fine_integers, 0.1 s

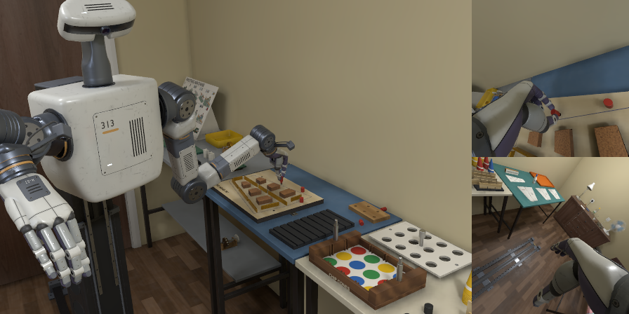R 445 -368 369, 0 0 -100, 100 0 0, 96, tips 15 -12 123, 21 106 124, 4 106 125, -13 107 122, -28 104 102. L 84 727 54, -1 5 -100, 16 -99 -5, 2, tips 15 -34 124, 16 -58 126, 7 -44 71, -10 -40 63, -21 -39 57. Base. Camera 1075 -665 751, -62 71 -34, 76 65 -5
44479,-36810,36876,22204,22222,0,9600,1493,-1202,12307,2112,10564,12424,394,10632,12533,-1255,10668,12163,-2814,10435,10223,8423,72714,5365,-30782,-2479,59,223,1520,-3387,12408,1579,-5845,12566,658,-4375,7083,-980,-3981,6288,-2080,-3918,5652,0,0,0

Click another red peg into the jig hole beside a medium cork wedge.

44454,-36825,36882,22203,22222,5,9600,1492,-1200,12307,2112,10562,12425,393,10631,12533,-1256,10666,12164,-2815,10434,10224,8447,72800,5216,-30805,-2479,145,0,1533,-4217,12242,1679,-5037,12371,657,-4377,6845,-985,-3987,6049,-2054,-3977,5436,-1,1,-3
